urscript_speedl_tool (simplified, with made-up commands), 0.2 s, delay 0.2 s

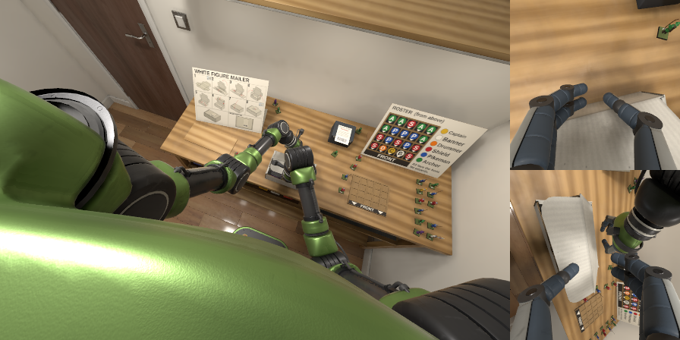R 168 769 349, 23 79 57, 30 -62 73, 46, tips 0 -32 145, 12 31 147, -12 31 147. L 218 906 497, 28 93 25, 78 -7 -62, 22, tips 0 20 145, 12 -19 147, -12 -19 147. Base. Head 22 67. Camera 999, 0 92 39, 100 0 0

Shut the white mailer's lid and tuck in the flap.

right: speedl(in_tool([-0.013, -0.055, 0.043, 0.00, 0.01, -0.02]), a=5)
right: rq_move(162)
right: set_thumb([0.000, 0.000, 0.000])
right: set_index([0.000, 0.000, 0.000])
right: set_middle([0.000, 0.000, 0.000])
left: speedl(in_tool([-0.027, 0.006, 0.010, 0.01, 0.00, -0.04]), a=5)
left: rq_move(209)
left: set_thumb([0.000, 0.000, 0.000])
left: set_index([0.000, 0.000, 0.000])
left: set_middle([0.000, 0.000, 0.000])
set_base([0.000, 0.000, 0.00])
set_head([0.00, 0.00])
